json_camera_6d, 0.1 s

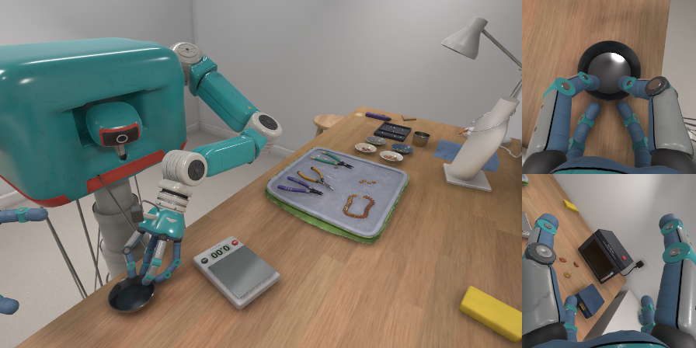R -275 84 301, 99 12 0, -6 48 -87, 126, tips 0 -73 123, 72 0 123, 0 72 123, -72 0 123. L -216 188 568, -29 94 -17, -84 -34 -43, 34, tips 0 23 123, 23 0 124, 0 -24 123, -23 0 124. Camera 480, 4 -86 -50
{"right": {"position": [-0.275, 0.084, 0.301], "rotation": [0.108, -0.867, -0.487, -0.064, 0.483, -0.873], "gripper": 0.126, "thumb": [0.000, -0.073, 0.123], "index": [0.072, 0.000, 0.123], "middle": [0.000, 0.072, 0.123], "ring": [-0.072, 0.000, 0.123]}, "left": {"position": [-0.216, 0.188, 0.568], "rotation": [0.460, -0.020, -0.888, -0.837, -0.342, -0.427], "gripper": 0.034, "thumb": [0.000, 0.023, 0.123], "index": [0.023, 0.000, 0.124], "middle": [0.000, -0.024, 0.123], "ring": [-0.023, 0.000, 0.124]}}

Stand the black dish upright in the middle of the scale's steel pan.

{"right": {"position": [-0.275, 0.084, 0.301], "rotation": [0.107, -0.867, -0.487, -0.064, 0.483, -0.873], "gripper": 0.126, "thumb": [0.000, -0.073, 0.123], "index": [0.072, 0.000, 0.123], "middle": [0.000, 0.072, 0.123], "ring": [-0.072, 0.000, 0.123]}, "left": {"position": [-0.216, 0.193, 0.570], "rotation": [0.460, -0.021, -0.888, -0.838, -0.341, -0.426], "gripper": 0.025, "thumb": [0.000, 0.018, 0.123], "index": [0.017, 0.000, 0.124], "middle": [0.000, -0.019, 0.123], "ring": [-0.017, 0.000, 0.124]}}
